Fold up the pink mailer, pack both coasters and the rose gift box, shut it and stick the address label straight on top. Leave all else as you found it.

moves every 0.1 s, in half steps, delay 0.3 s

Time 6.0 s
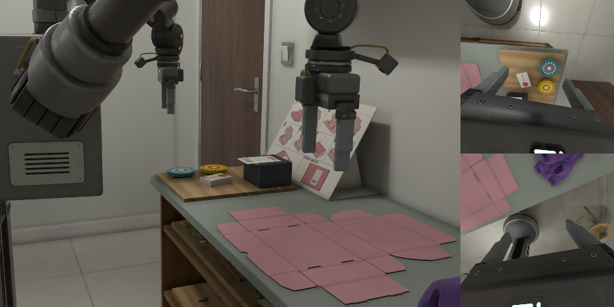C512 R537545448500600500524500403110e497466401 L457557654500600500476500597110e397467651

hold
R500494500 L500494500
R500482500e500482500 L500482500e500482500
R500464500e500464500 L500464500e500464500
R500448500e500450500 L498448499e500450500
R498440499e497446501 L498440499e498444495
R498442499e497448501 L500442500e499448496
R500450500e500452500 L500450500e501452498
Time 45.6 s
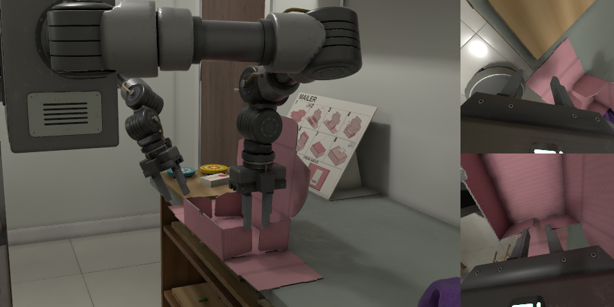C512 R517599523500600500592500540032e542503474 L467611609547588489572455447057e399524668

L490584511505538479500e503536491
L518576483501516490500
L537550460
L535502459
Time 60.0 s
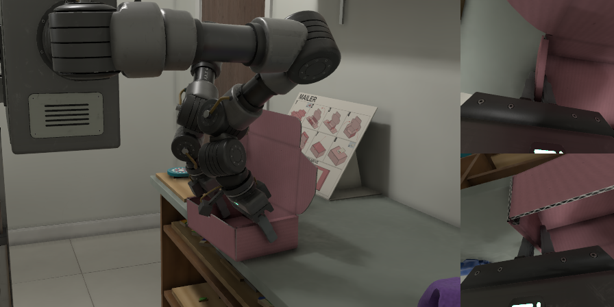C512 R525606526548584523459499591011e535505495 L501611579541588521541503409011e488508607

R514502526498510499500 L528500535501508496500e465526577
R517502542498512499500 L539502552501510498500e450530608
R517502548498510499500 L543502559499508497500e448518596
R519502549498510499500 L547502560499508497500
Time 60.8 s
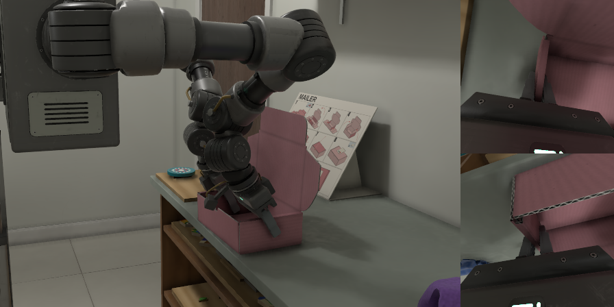C512 R529606535549585519464500593010e533504499 L510611591542589517535502406011e476511629

R515526518489504496497
R514538503491502497505
R513550498496502499505 L504500499
R512546496e504548489
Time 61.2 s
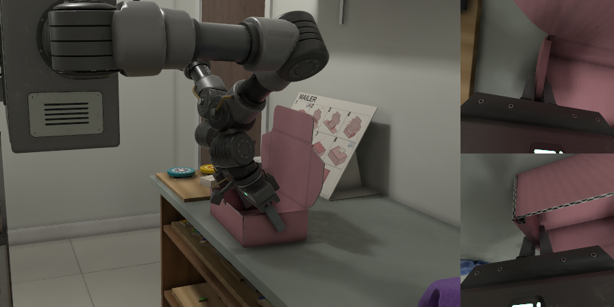C512 R532607543551585514469503595011e531505504 L517611600543589515530502405010e471510636

R510544495e505552487
R512540496e499548496 L504502499501500498505
Re490536511
R514534496499504489500
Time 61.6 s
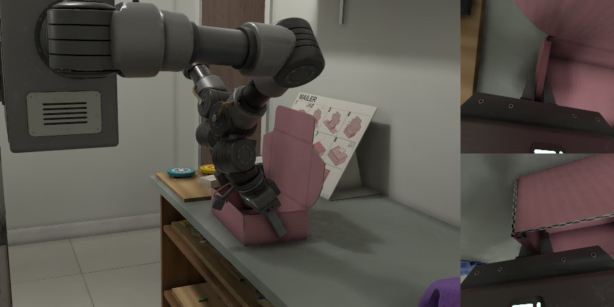C512 R532610543549586515468502595011e532510501 L517611600544588516531502405010e471510636

hold
hold
hold
R516532497500504487505
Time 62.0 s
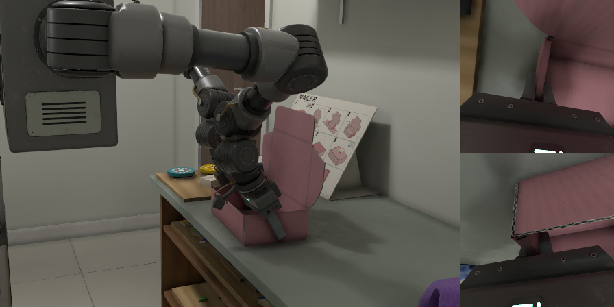C512 R532611543547587514468502595010e532511500 L517611600544588516531502405010e471510636

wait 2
R510516497500502494510 L504500499501500498510
R503504497501500498514 L502500501500500500514
R503500497499500497500
L502500501
hold
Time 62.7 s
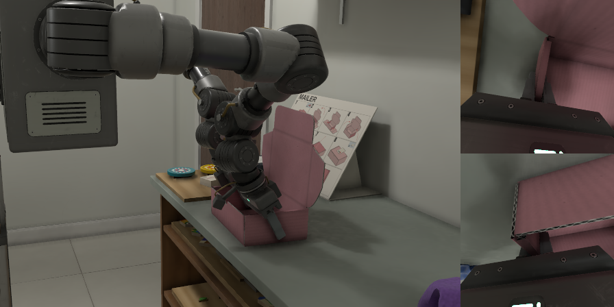C512 R532611543545588514468502595010e533510499 L517611600544588516531502405022e471510636

R498496499 L498494499
R485474495 L485470495
R470442488501500498510 L472440490500500500512
R457404479e486406527 L451406489e497420503
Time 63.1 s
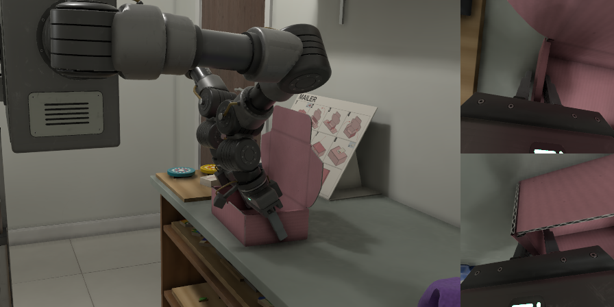C512 R532611543546588513468502595024e533510500 L517611600544589516531502405024e471510636

R456388468501504503513e485378518 L437388499500498500524
R476410464511522518500e510398465 L431394535494484504500
R504450463519542538503 L430418575489466509512
R524476468526556553500 L437448609483450513500
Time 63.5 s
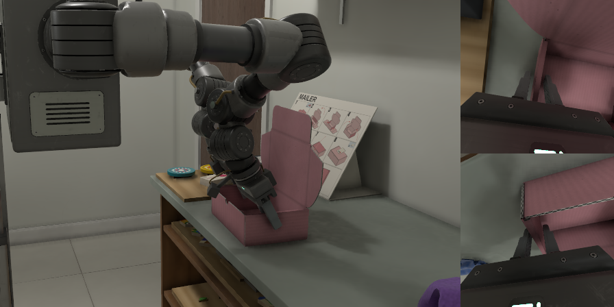C512 R526599541546588514468502595035e531496503 L511599598544588516531502405042e470497637

R530482468529560558503 L439468627480440516512
R527484469529558557500 L439482634479436518500
R526484469528558554504 L433486633479436518512
R527486469528558554500 L431492633477438518500
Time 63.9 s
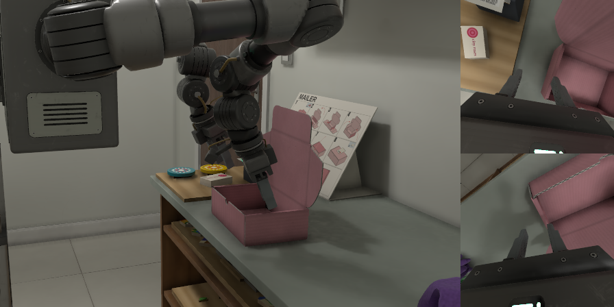C512 R527589534528595515496485599043e540489479 L498584613536592517551496414066e453486651

R529488470529558557503 L430498630478438516512
R531490471529558557500 L432502631478436516500
R530488468530558555503 L430504630480436516511
R530488468528558554500e480544385 L428508630480436516500
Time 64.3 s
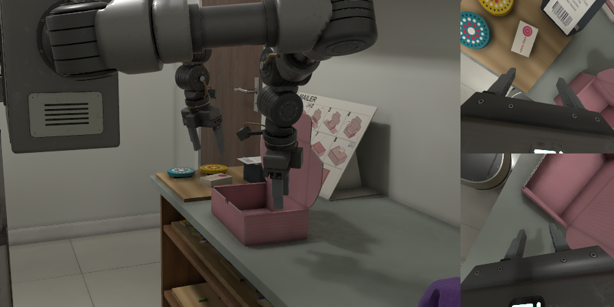C512 R532586528501596527540475588050e543496451 L486581638518597514582493443090e429486664

R530486468530558555503e474542392 L429520626480440516500
R529488472530556555500 L445554599486460510500
R527490471527554551500 L461586569494480506500
R520494479517536536500 L480574533
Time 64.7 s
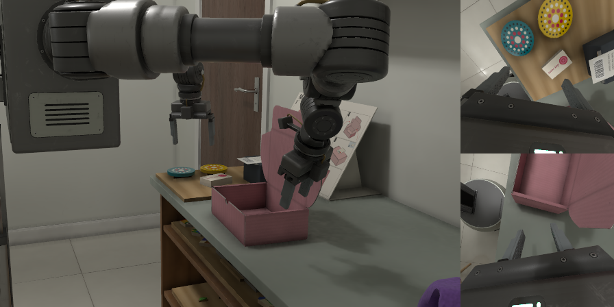C512 R538583523482586548577482561056e540504429 L472582662504600504598497482107e413490668

R510496491509518516500 L494538513e497526503
hold
hold
hold
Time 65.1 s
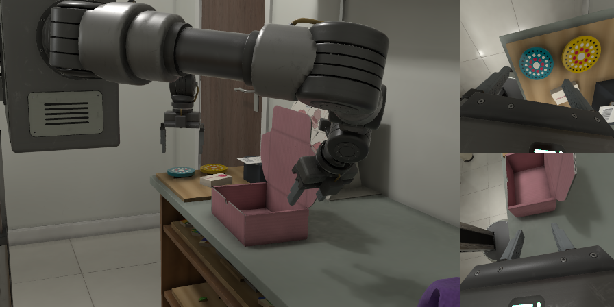C512 R542581518476571566594500533056e535510417 L466595674499600499600501496107e412497669

hold
hold
R500502500 L498500499
R500502500
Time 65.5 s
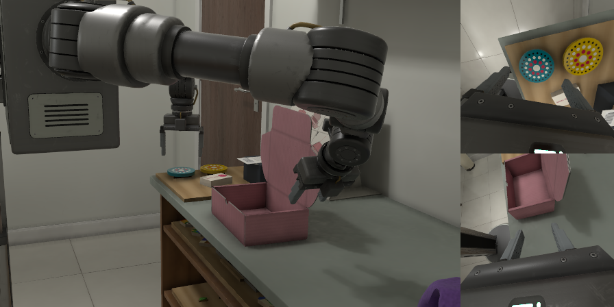C512 R542581518477571567595500533056e535511416 L465595674500600500600500496107e412497669

hold
hold
hold
L497530501
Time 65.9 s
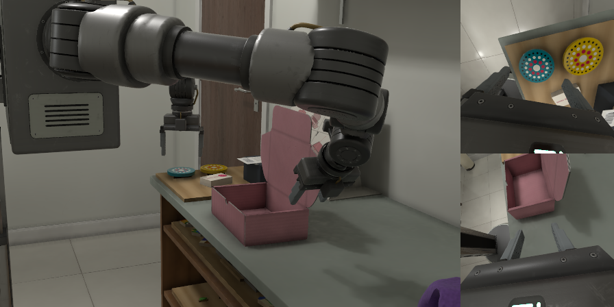C512 R542582518477571567595500533056e535511416 L465595674500600500600500496107e412497669

L495560502500498500497
L495576502
L499564502
L500540500501500498500
hold
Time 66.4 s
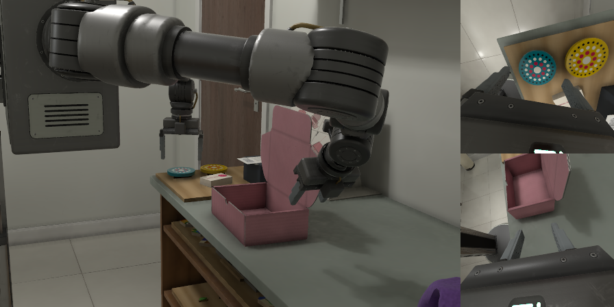C512 R542582518477571567594500533056e535511416 L465602675499600500600501496106e414502669

hold
L500498500500500500481
L500500500
hold
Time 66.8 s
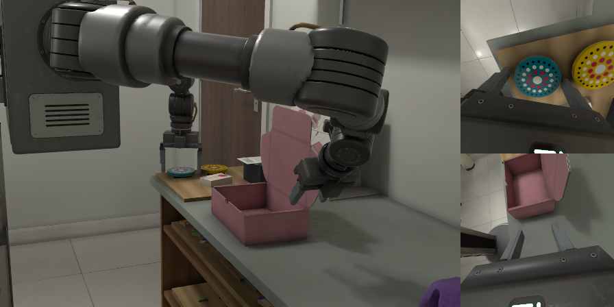C512 R542582518477571567594500533056e535511416 L465609675500600500600500497104e415505669

hold
hold
L500500500500500500496
L500496500
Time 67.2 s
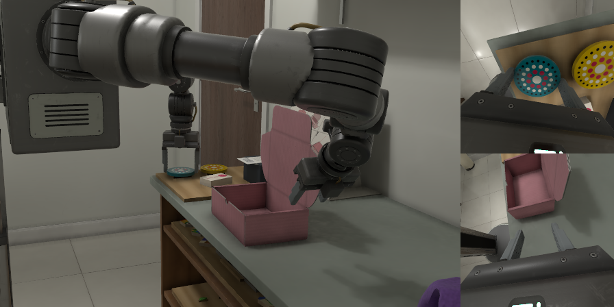C512 R542582518477571567594500533056e535511416 L465609675500600500600500497088e415504669

L500478500
L500456500
L501432498e485464501
L498424499e482456502
L498442499e485470501
Le494488500
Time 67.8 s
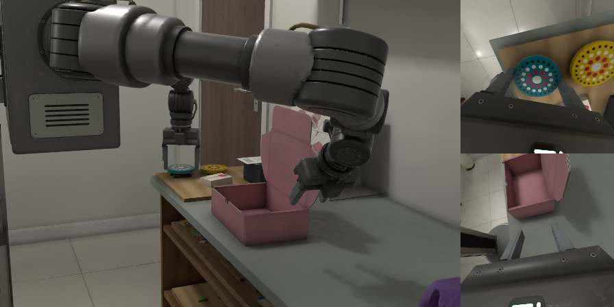C512 R542582518477571567594500533056e535511416 L465604675500600500600500497088e412501669

hold
L504498501
hold
L502474494
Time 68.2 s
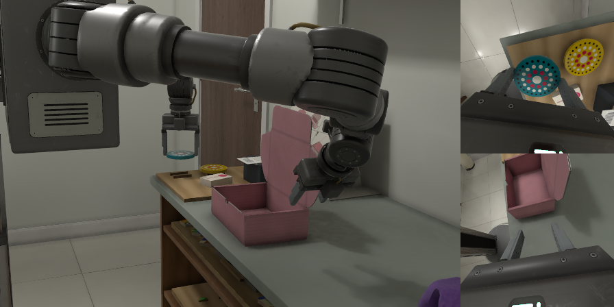C512 R542582518477571567594500533056e535511416 L464595675500600500600500497088e411497669

L506428487
L524406466500498500500
L544420435500492500500
L562458407499484502500
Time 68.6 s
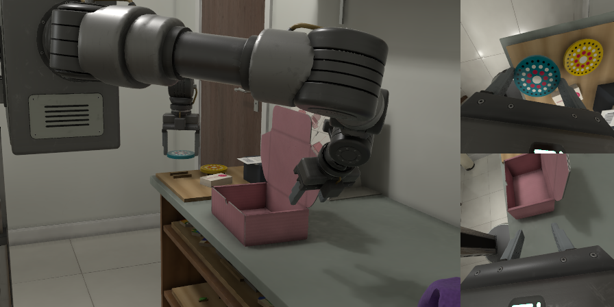C512 R542582518477571567594500533056e535511416 L465592674500600500600500497088e410495669

L573488392499480502500e582484482
L577506387500478500500e595492476
L577512387500478500500e599498471
L573514386498476499500e602504463
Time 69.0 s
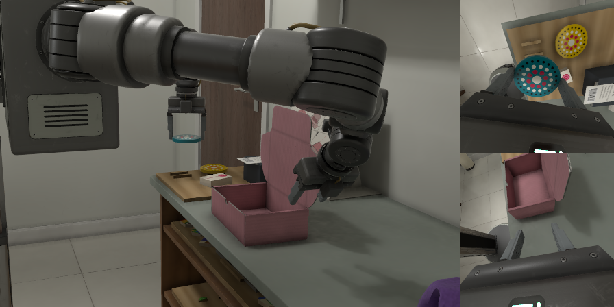C512 R542582518477571567594500533056e535511416 L475579659500600500600500505088e419490667

L574512384498476499500
L571512380500478500500
L569510380500480500500
L565508379501486498500e599502434
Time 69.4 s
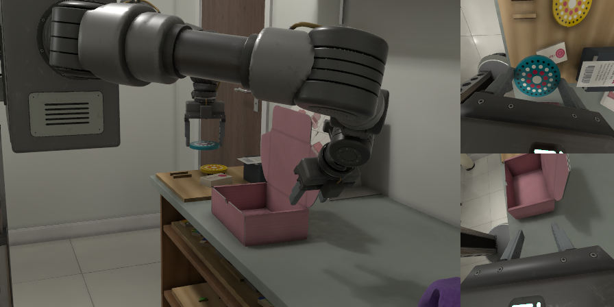C512 R542582518477571567594500533056e535511417 L488581640500600500598500518088e439490660

L560506375499490497500e599488422
L554504373e595484414
L550504373500496500500
L549508375
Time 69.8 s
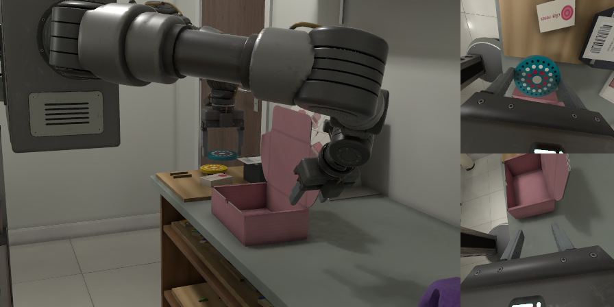C512 R542582518477571567594500533056e535511416 L502584615500600500595500530088e458490648

L550516373500496500500
L541542392
L529580423
L514610458
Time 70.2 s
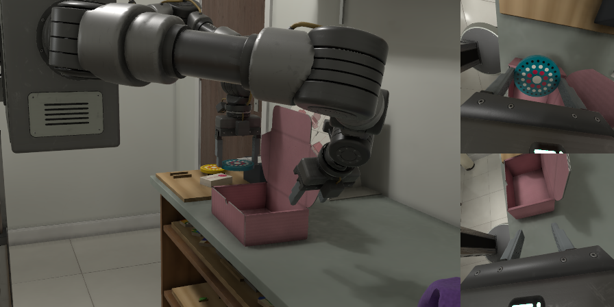C512 R542582518477571567595500533056e535511416 L511585594500600500595500532088e474491631

L505622487
L500606500
L499574504
L499540502501500498512
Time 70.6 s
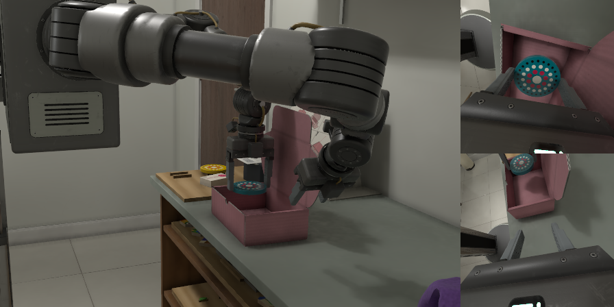C512 R542582518477571567595500533056e535511416 L516600580499600500594500533088e482505620

hold
L499504502
L499500502
hold
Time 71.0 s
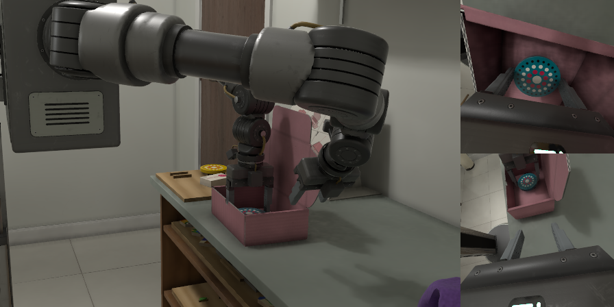C512 R542582518477571567594500533056e535511416 L516613580500600500594500533088e482513619

hold
L500484500
L500456500
L500418500
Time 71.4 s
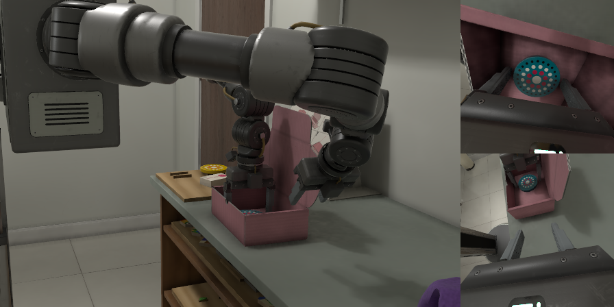C512 R542582518477571567594500533056e535511416 L516613580500600500594500533100e482513619

L499386502
L491376520499500502503e482408534
L481386550e466412550
L466416586e446422570
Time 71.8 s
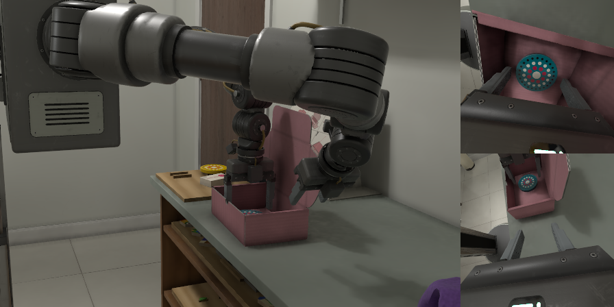C512 R542582518477571567594500533056e535511416 L516604580501600500594499533100e481504622

L457450612500498500500e430450586
L451478629e419474593
L450498633500498500500e414490591
L453504636500498500500
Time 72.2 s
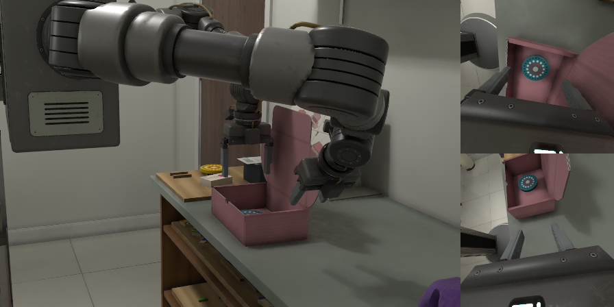C512 R542582518477571567594500533056e535511417 L512584591500600500594500533103e472490634

L455504637499496502500
L461502639499496502503
L468500641
L474500643500498500500e433496541
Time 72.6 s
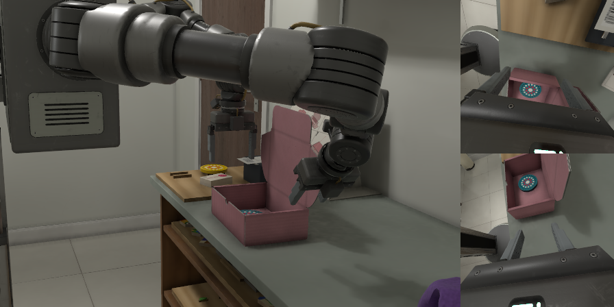C512 R542582518477571567594500533056e535511416 L503583616501600500594499535103e455489650

L479498643
L483496642503496499500
L485496641503496499500
L485500643
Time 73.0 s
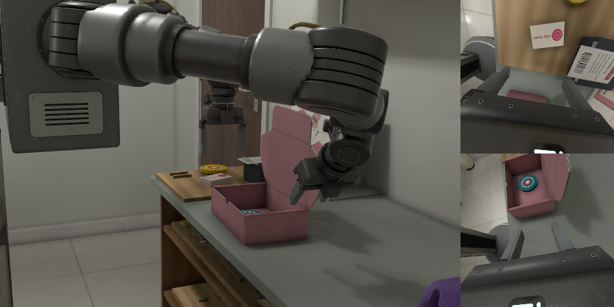C512 R542582518477571567595500533056e535511416 L497583642500600499593501536106e442489658

L485506643500498500500
L487530624
L491570594502498501500
L494582553
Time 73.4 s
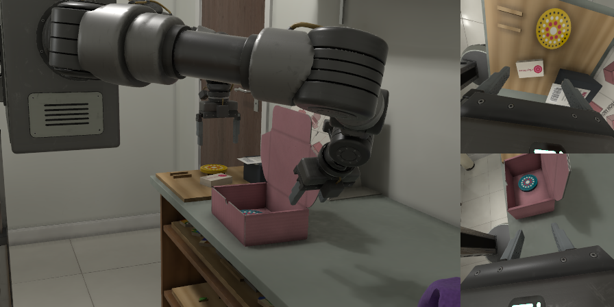C512 R542582518477571567595500533056e535511416 L493583669500600500593500538106e437491661

L499556523
hold
hold
hold
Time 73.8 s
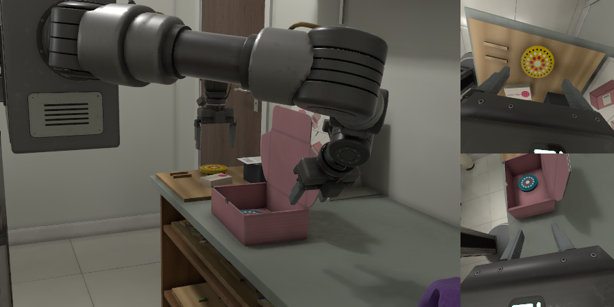C512 R542582518477571567595500533056e535511416 L492594686500600500592501539106e441500660

hold
L499534497
L494564498500500500497
L492576497
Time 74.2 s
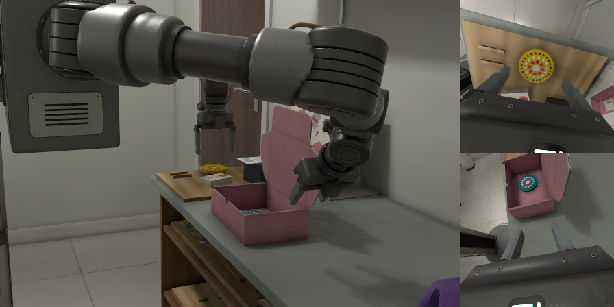C512 R542582518477571567594500533056e535511416 L491595686500600500592500539106e441500660

L496562499
L498538499
hold
L500502500
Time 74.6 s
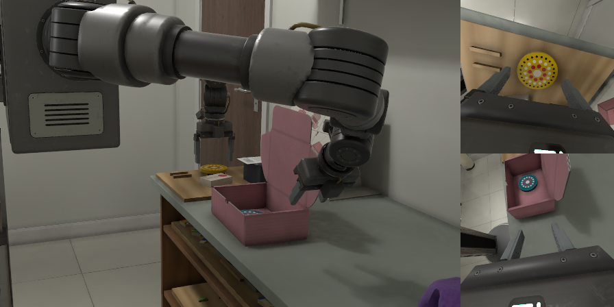C512 R542582518477571567594500533056e535511416 L491605685500600500592500539103e443507659

L498500499500500500482
hold
hold
L500500500
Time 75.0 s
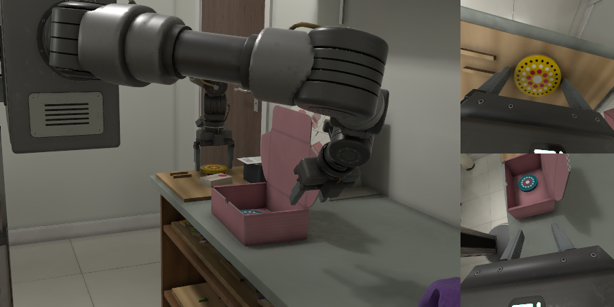C512 R542582518477571567594500533056e535511416 L491609685500600500592500539097e443509659

L500500500500500500495
hold
L500496500
L500478500
L500456500
L500430500
L501422498
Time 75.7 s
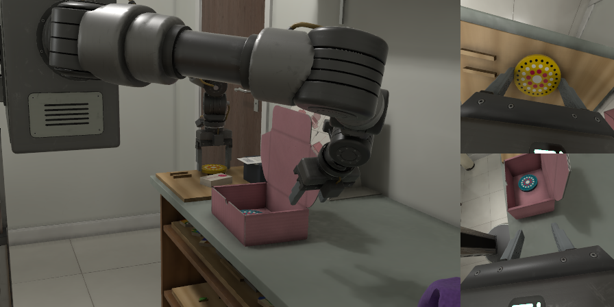C512 R542582518477571567594500533056e535511416 L491609685500600500592500539089e443508659

L501442498
L501474498
L500496500
hold
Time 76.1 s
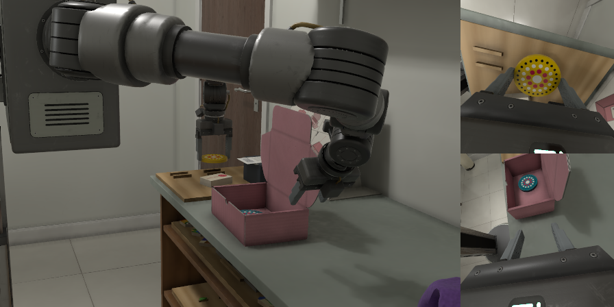C512 R542582518477571567594500533056e535511416 L491596685500600500592500539089e440500660

hold
hold
hold
L498498499
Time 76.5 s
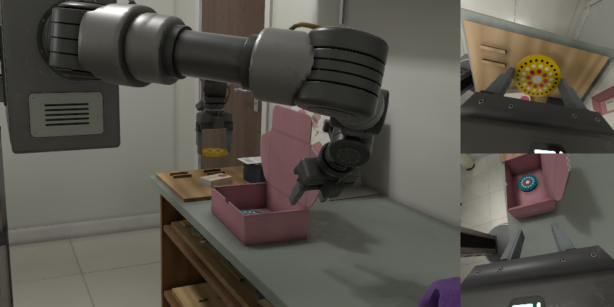C512 R542582518477571567594500533056e535511416 L491595685500600500592500539089e440500660

hold
hold
hold
L501452492
